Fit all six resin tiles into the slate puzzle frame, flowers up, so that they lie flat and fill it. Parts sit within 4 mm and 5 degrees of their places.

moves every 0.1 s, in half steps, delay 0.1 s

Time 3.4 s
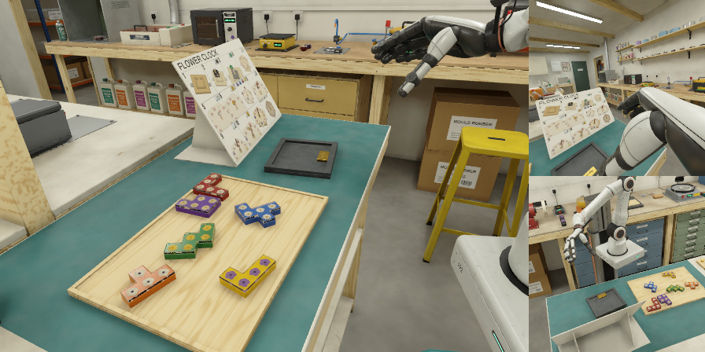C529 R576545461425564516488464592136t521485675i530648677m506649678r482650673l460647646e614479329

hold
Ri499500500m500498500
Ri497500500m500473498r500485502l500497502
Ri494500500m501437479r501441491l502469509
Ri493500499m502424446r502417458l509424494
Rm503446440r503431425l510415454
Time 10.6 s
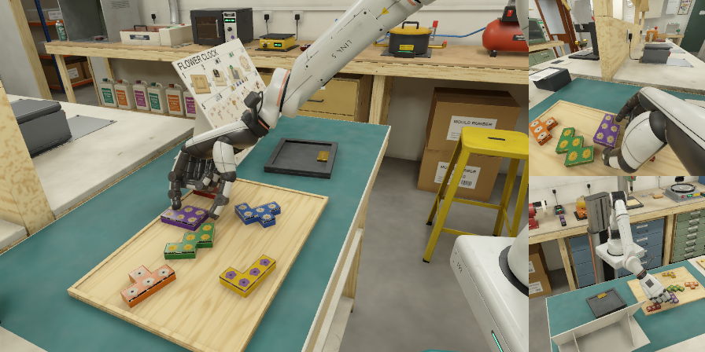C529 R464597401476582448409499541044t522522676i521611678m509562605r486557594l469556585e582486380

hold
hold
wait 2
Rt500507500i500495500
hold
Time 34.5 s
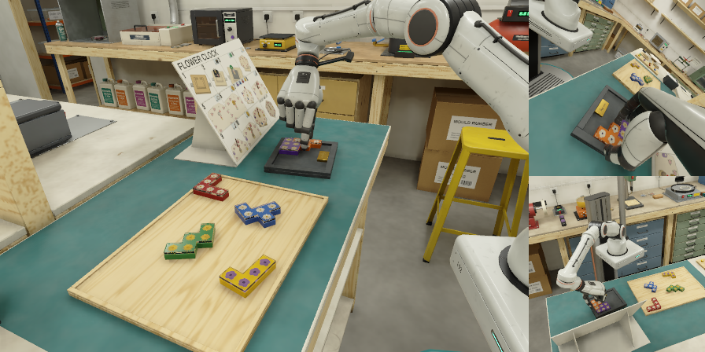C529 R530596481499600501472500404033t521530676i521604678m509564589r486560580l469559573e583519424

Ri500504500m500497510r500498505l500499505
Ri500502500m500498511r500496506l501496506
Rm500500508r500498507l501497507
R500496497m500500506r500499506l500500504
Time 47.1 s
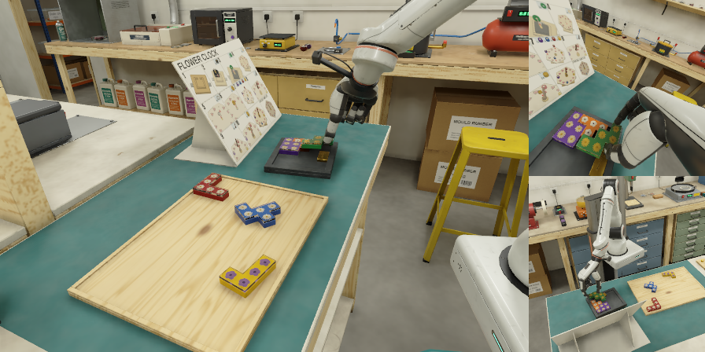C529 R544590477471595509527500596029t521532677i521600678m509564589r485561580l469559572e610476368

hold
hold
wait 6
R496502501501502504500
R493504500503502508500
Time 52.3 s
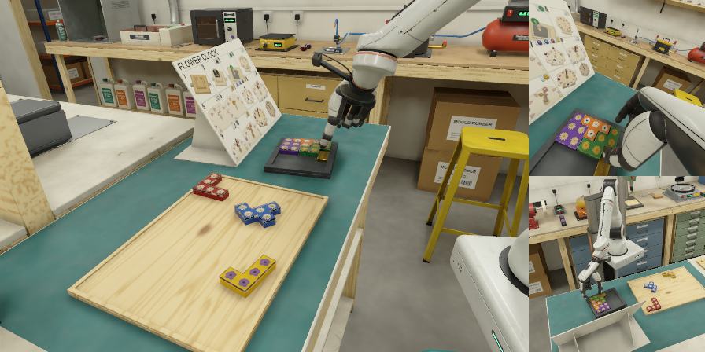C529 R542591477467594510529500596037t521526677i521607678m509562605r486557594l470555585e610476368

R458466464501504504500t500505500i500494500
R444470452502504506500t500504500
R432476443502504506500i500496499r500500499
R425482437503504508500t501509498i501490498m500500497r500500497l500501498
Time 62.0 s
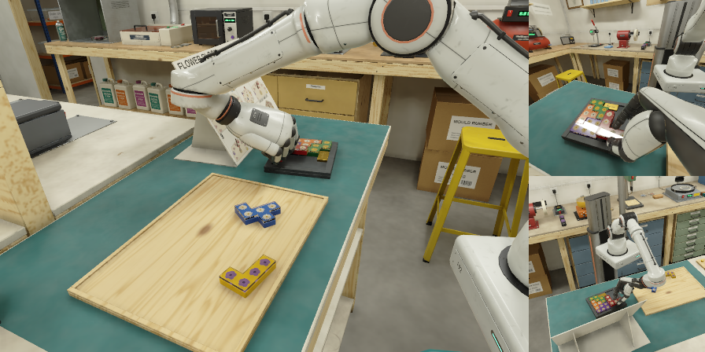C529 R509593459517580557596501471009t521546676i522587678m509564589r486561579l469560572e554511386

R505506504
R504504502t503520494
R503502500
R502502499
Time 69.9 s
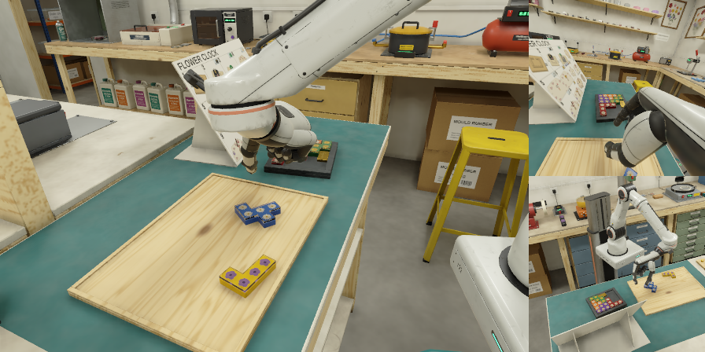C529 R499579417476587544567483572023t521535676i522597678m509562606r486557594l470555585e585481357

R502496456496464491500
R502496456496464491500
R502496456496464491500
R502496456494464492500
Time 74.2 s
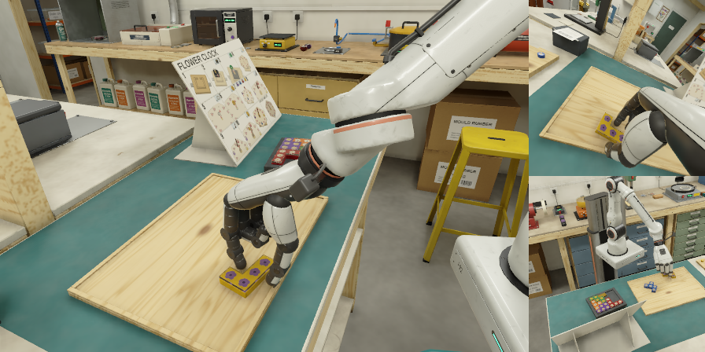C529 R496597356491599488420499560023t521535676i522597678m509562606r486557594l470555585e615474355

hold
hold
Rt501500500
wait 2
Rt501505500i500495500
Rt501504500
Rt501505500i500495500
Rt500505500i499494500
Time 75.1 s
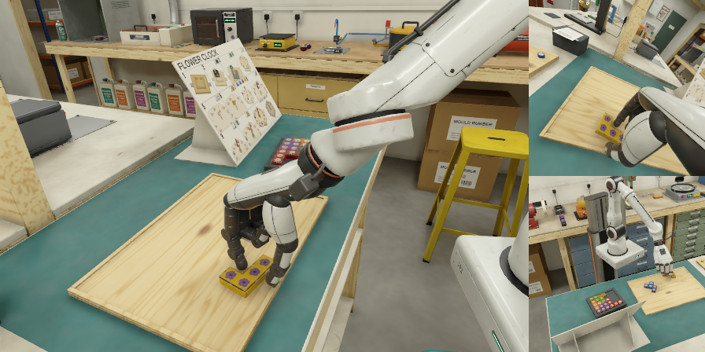C529 R496597356491599488420500560020t521536677i522594678m509562606r486557594l470555585e615474355

Ri500494500
R501502502t500505500i500494500
Rt500506500i501493500
Rt500506500i501494500
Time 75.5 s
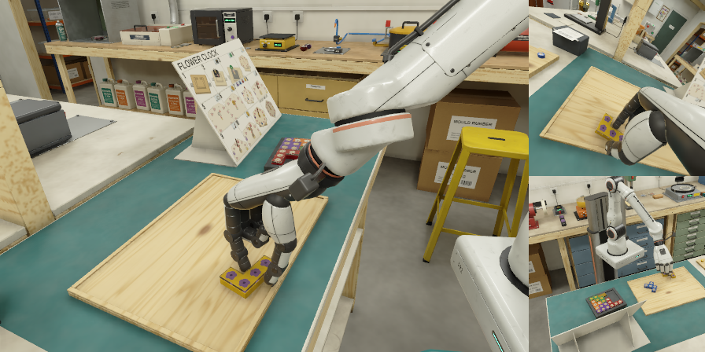C529 R496597356491599488420500560015t521539677i522588679m509562606r486557594l470555585e615474355

Rt500503499i500496499
Rt501511497i502489496m500500497r500501497l500501498
Rt502518494i503482493m500499495r500500496l501500496
Rt502521494i503480493r500500496l501501496
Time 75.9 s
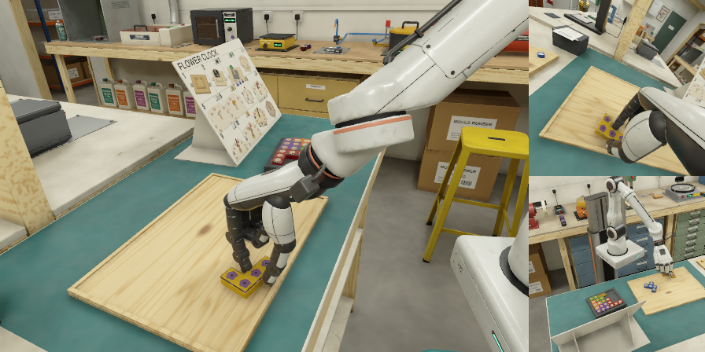C529 R496597356491599489420499560011t521542677i522585679m509562605r486557593l470556584e615475355

R501490502t502521494i503480493m500500495r500500496l501501496
R501476502m500500495r500500496l501501496
R503460508500502500500r500501496
R506452521500508500500m500500496r500501496l500501497
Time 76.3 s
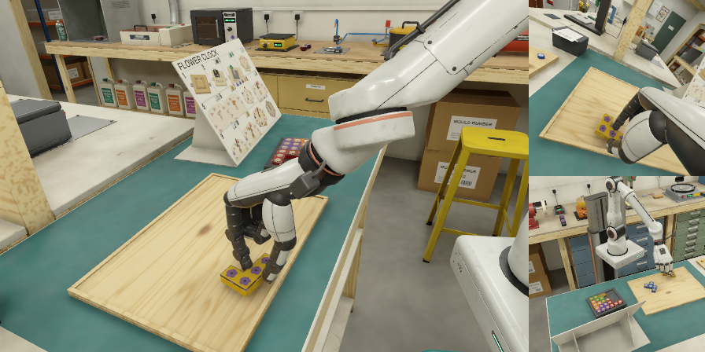C529 R496595356490599489420499560009t521543676i522584678m509562598r486557587l470557579e616474356

R510454540500514500500m500500496r500501496l500501497
R520464563500522500500
R525472584500530500500m500500496r499501497l500501497
R528478594502534499500
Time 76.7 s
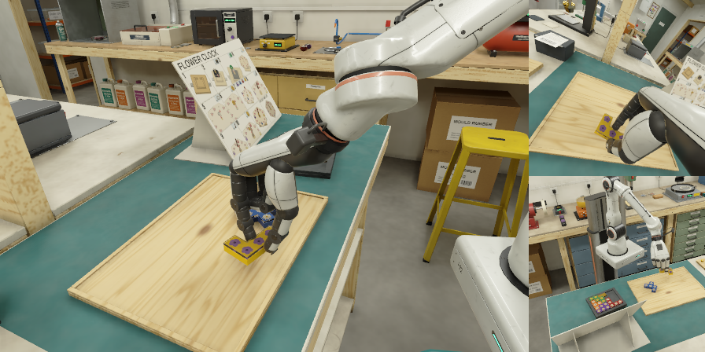C529 R498586364489599490427499568009t521543676i522584678m509562594r486558583l470558575e624475356

R530482600502536499500m500501497r499502498
R531486602502538499500
R530490603502540499500m500502498r500502499l500501499
R531494604502540499500
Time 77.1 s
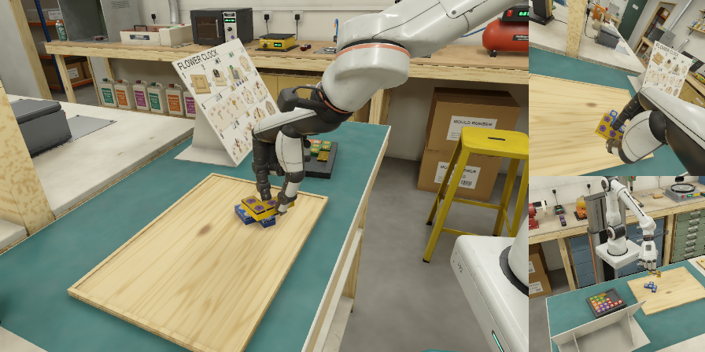C529 R504582385486599492447500585010t521543676i522584678m510563590r486559580l469559573e627475355

R531496604503538498500
R531498604504538499500
R531502604504540499500
R531504604504540499500
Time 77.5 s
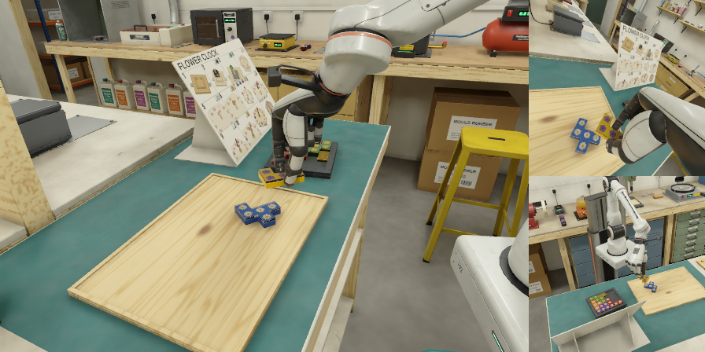C529 R511581408485599495473500596010t521543676i522584678m510564589r486560580l469560572e624475354

R529506601503538498500
R527508600503536498500
R527512592504536499500
R525514584503532500500
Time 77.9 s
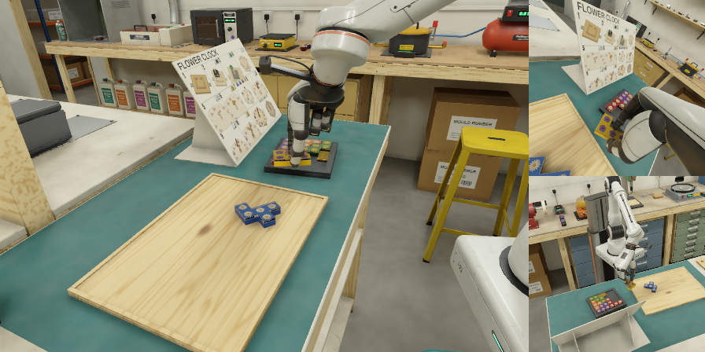C529 R517582430485599499500501600010t521543676i522584678m510564589r486560580l469560572e615474358

R523516573503528500500
R517520562504524499500
R512524546503518498500
R510528530503512498500
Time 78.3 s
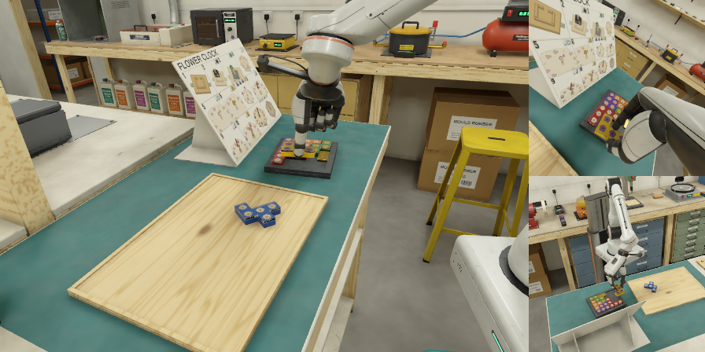C529 R521586447485599503521501598010t521543676i522584678m510564589r486561580l469560572e607476363

R506522515503506500500
hold
hold
hold
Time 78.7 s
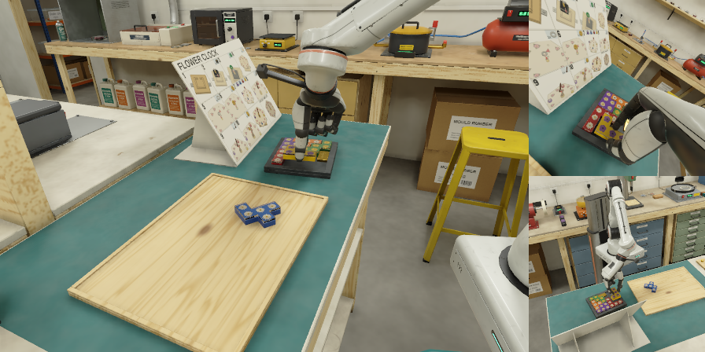C529 R523590451485599504527500596010t521543676i522584678m510564589r486561580l469560572e603476366

R500500500
hold
hold
hold
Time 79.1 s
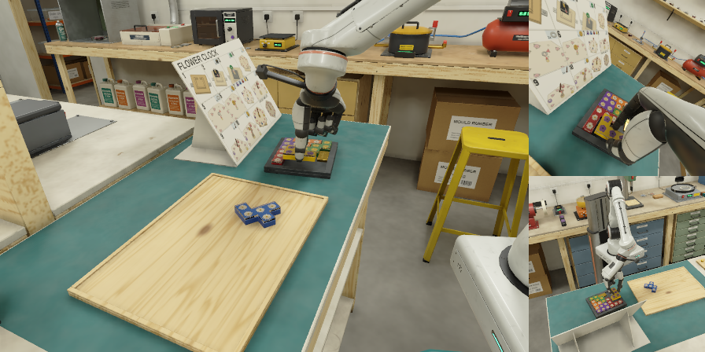C529 R523590451485599505527500596010t521543676i522584678m510564589r486561580l469560572e603476366

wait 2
R501504502
R500510503500498503500
R500512503
R503508500
R502506499
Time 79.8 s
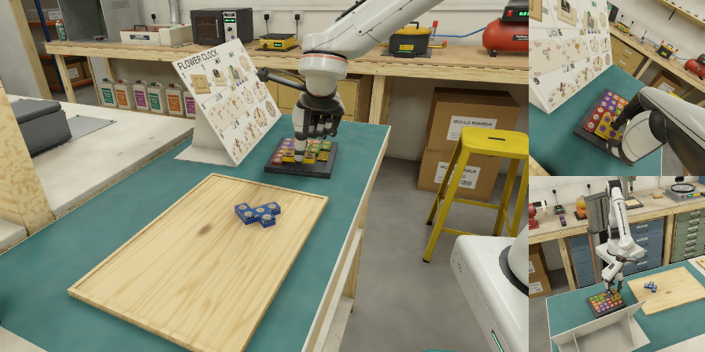C529 R522592452484599504526500597010t521543676i522584678m510564589r486561580l469560572e602477367

R500506500
R500506503
R501504504
R502504503
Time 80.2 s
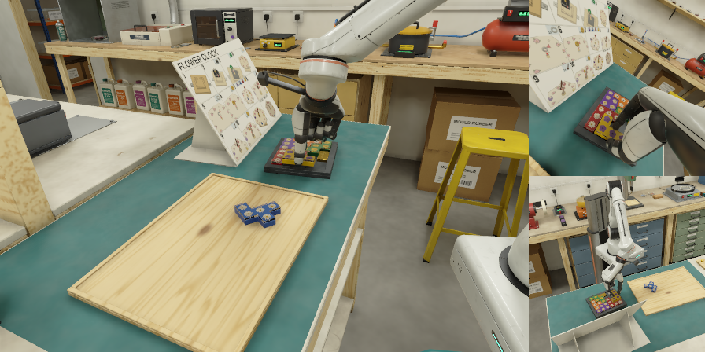C529 R522594452484599504526500597010t521543676i522584678m510564589r486561580l469560572e602477367

R501504502
R502504499
R502502499
R500502500t504521494
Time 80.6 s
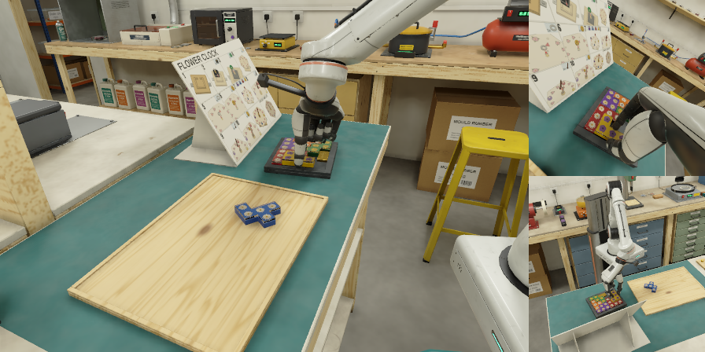C529 R522595452484599504526500597010t521543676i522584678m510564589r486561580l469560572e601477368

R499500498
hold
hold
hold
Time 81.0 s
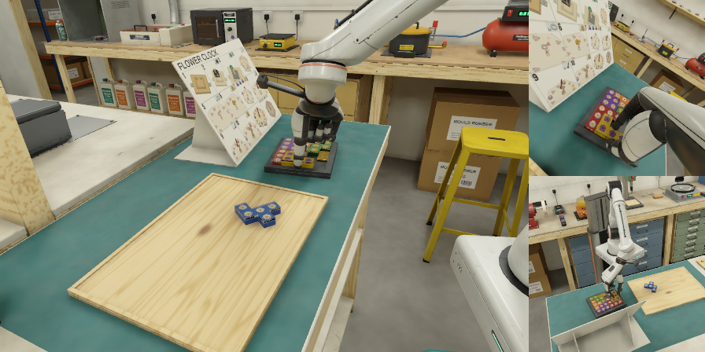C529 R522595452484599504526500597010t522543676i522584678m510564589r486561580l469560572e601477368

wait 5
R500498497
hold
R502498499
hold
Rt502516496i502485495
Rt501505499i501495499
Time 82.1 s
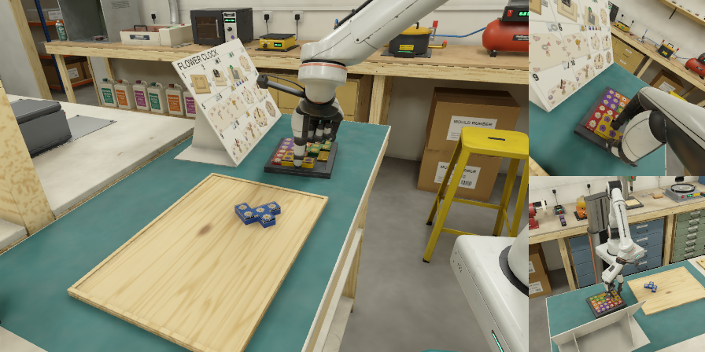C529 R522595452484599504526500597010t522543676i522584678m510564589r486561580l469560572e601477368

Rt500499500i500501500
Rt500499500i500501500
Rt500498500i500501500
Rt500498500i500502500
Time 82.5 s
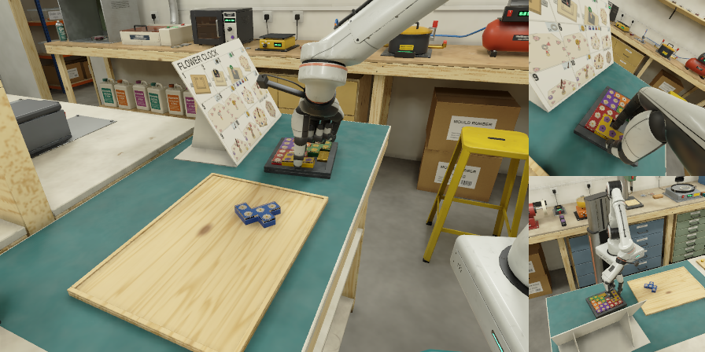C529 R522595452484599504526500597013t522541677i522586679m510564589r486561580l469560572e601477368

Rt500495500i499507500m500499502r500499502l500499502
Ri499508499m500500503r500498506
Rt500499500m499498509r500498505l500498505
Rt500502500i500502500m499499506r500498510l501497508
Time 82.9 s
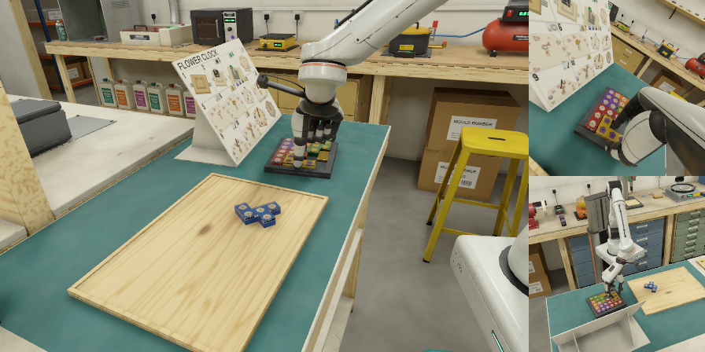C529 R522595452484599504526500597020t521536677i522592678m510564591r486559582l468559574e601477368

Rm499499509r500499507l501499505
R502494499m500500508r500499506l500501504
R502490499m500500507r500500503l501500502
R500486500l500500502
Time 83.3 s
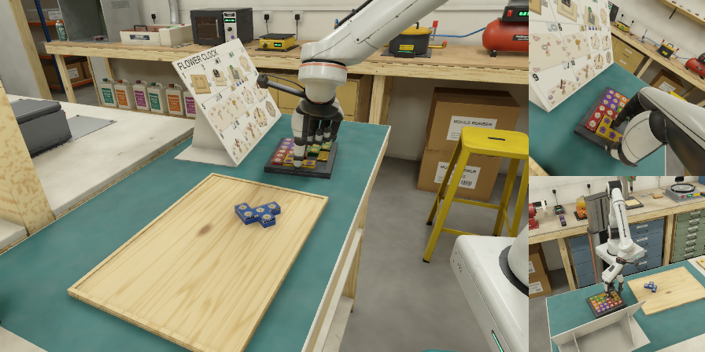C529 R522595452484599504526500597019t522538677i522595678m509562601r486557592l469557581e601477368

R500484500m500500502
R500488500l500499502
Rl501498502
Rl501499501
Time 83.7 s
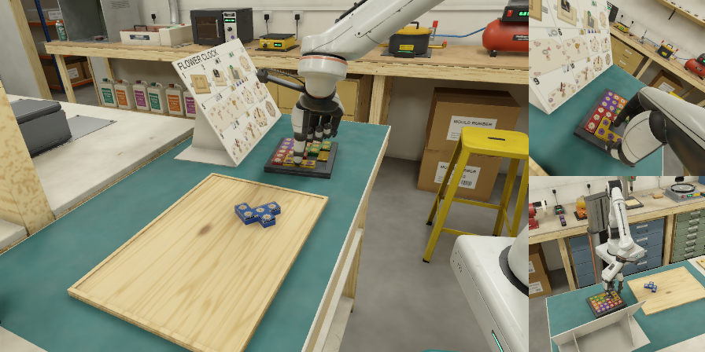C529 R522592452484599504526500597019t522538677i522595678m509562605r486557594l469557583e602477367

Rl501500501
R502498499
hold
R502496499t500498500i500502500
R498482494500498500500t500492500i500508500
R491464484500494500500t500487500i500513500
R482460466500488500500t500486500i499514500
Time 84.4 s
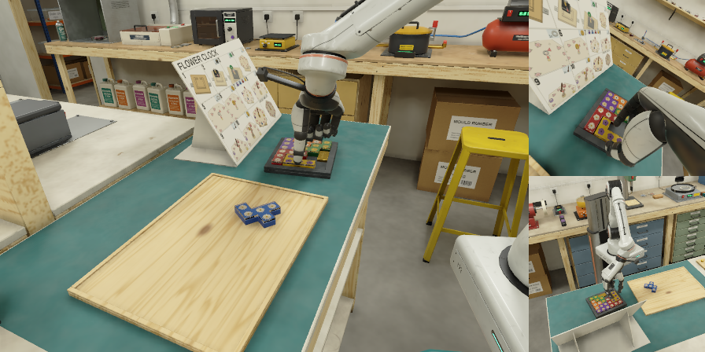C529 R522591451484599504525500597023t521536677i522597678m509562605r486557594l470556585e603477366

R470466447500480500500
R461476432500472500500
R454482422500468500500
R451488412499466498500
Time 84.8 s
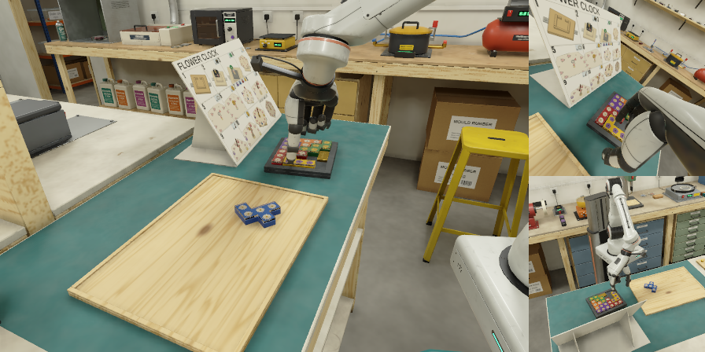C529 R515584441484599503511499599043t521522677i521611678m509562605r486557594l470556585e608475362

R449492409499464498500
R447498410497462500500
R447502410497464500500
R448508411497464500500
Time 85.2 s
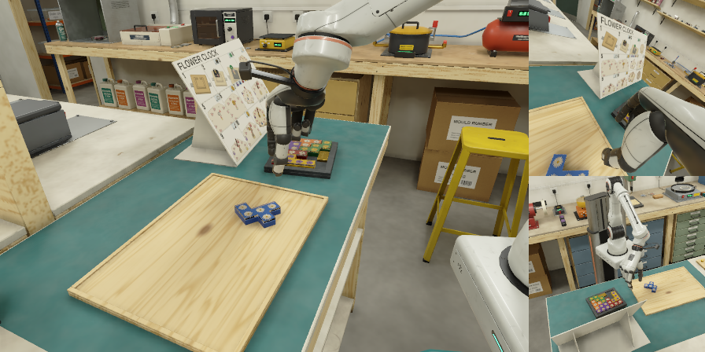C529 R504582421485599499485498599044t522522677i521611678m509562605r486557594l470556585e611475359

R454512419497466500500
R460518430497470502500
R465522441497476502500
R475530454497482502500
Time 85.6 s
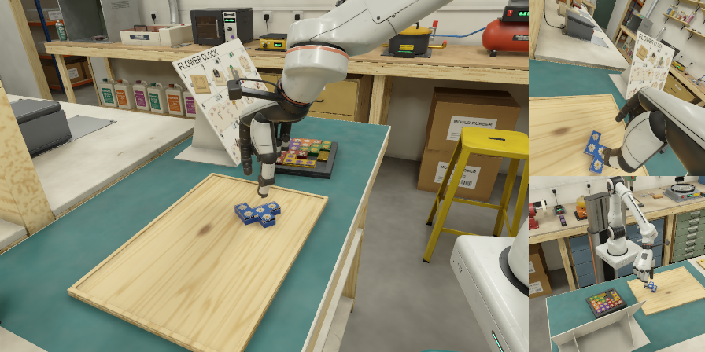C529 R494584404487599496462499592044t522522677i521611678m509562605r486557594l470556585e610475358

R486532471498488501500
R495522486
hold
R501500502
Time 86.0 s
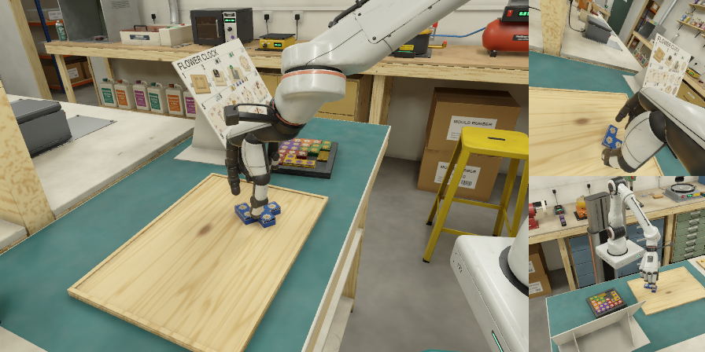C529 R490590396487599494453499588044t522522677i521611678m509562605r486557594l470556585e606475358

hold
hold
hold
R500508507
R497518512
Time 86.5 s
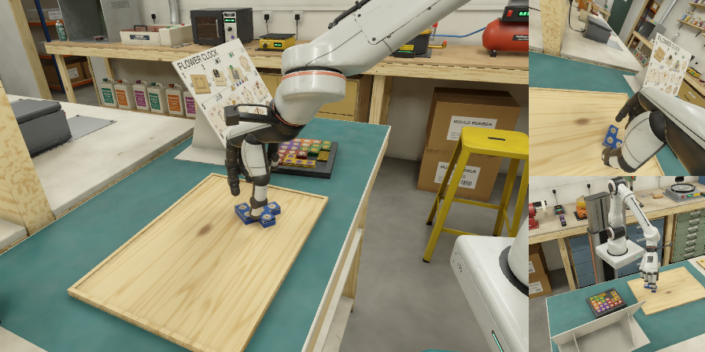C529 R490590397487599494453499588044t522522677i521611678m509562605r486557594l470556585e606475358

R497524510
R500522503
R503520500
R503516500
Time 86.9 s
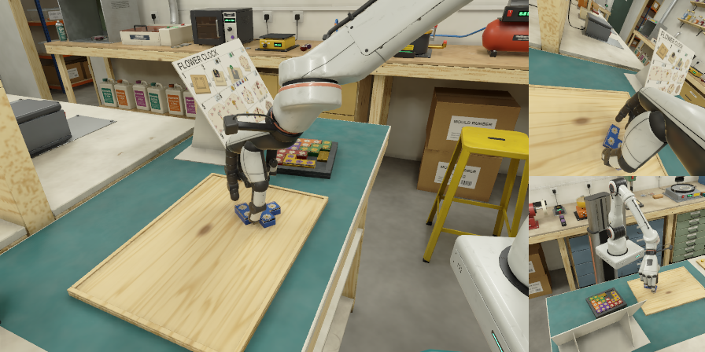C529 R489595398487599494453499588044t522522677i521611678m509562605r486557594l470556585e603476359

R500508500
hold
hold
R503498500
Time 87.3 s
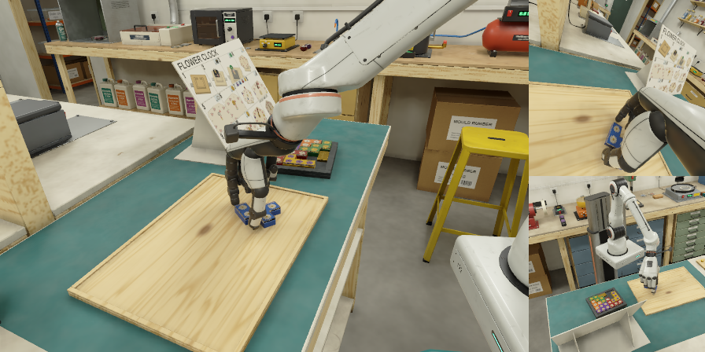C529 R489597398487599494453499588044t522522677i521611678m509562605r486557594l470556585e601476359

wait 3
Rt500507500i500494500
hold
Rt500506500i500494500
Rt500505500i500494500
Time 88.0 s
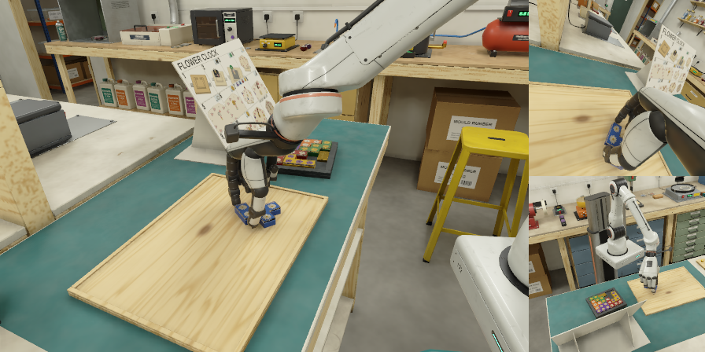C529 R489597398487599494453499588035t522528677i521606678m509562605r486557594l470556585e601476359

Rt500504500i500494500
Rt500504500i500493500
Ri500495499
Rt500510498i501488497m500500497r500500497l500500497
Rt501518496i502482495m500499495r500500496
